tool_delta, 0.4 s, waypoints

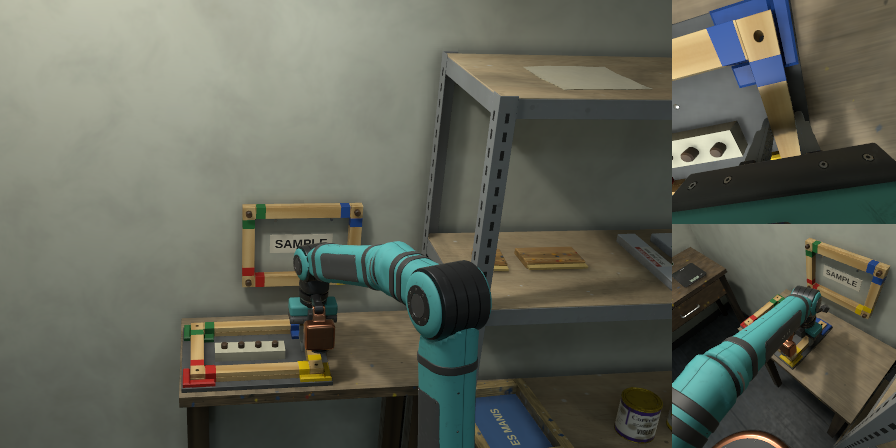R -5 1053 1655, 0 100 0, 99 0 15, 29. Base. Camera 1882, 2 40 91, 100 -5 0

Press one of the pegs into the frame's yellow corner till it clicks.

R499492472500500506517 B500500500
